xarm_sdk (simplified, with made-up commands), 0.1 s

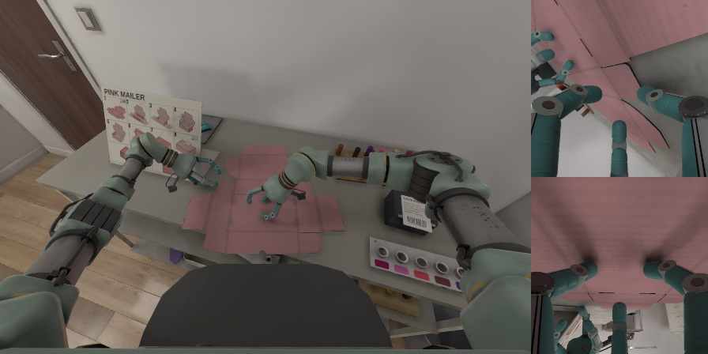R 489 20 27, 2 53 -85, -87 43 25, 58, tips 0 -36 146, 31 20 146, -33 19 146. L 587 193 44, -1 -77 -64, 1 64 -77, 45, tips 0 31 147, 27 -15 147, -26 -15 146. Base. Head 0 49. Camera 101 1 615, 66 0 -75, 0 -100 0
right.set_servo_cartesian([489.2, 19.8, 26.9, 163.3, 27.8, -124.4])
right.set_gripper_position(347)
right.move_thumb(0.0, -35.8, 146.4)
right.move_index(31.3, 20.2, 146.5)
right.move_middle(-32.9, 19.1, 146.1)
left.set_servo_cartesian([587.1, 193.4, 44.3, -130.1, -0.1, 179.4])
left.set_gripper_position(269)
left.move_thumb(0.0, 30.7, 146.8)
left.move_index(26.6, -15.1, 146.6)
left.move_middle(-26.0, -15.4, 146.3)
base.move(0.0, 0.0, 0.0)
head.move(0.2, 48.8)

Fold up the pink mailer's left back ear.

right.set_servo_cartesian([487.4, 20.1, 14.0, 162.6, 27.4, -124.8])
right.set_gripper_position(392)
right.move_thumb(0.0, -42.8, 148.5)
right.move_index(36.7, 16.7, 147.7)
right.move_middle(-33.3, 19.2, 146.1)
left.set_servo_cartesian([588.4, 175.9, 33.2, -130.1, -0.1, 179.4])
left.set_gripper_position(272)
left.move_thumb(0.0, 31.3, 146.8)
left.move_index(27.0, -15.2, 146.7)
left.move_middle(-26.1, -15.5, 146.3)
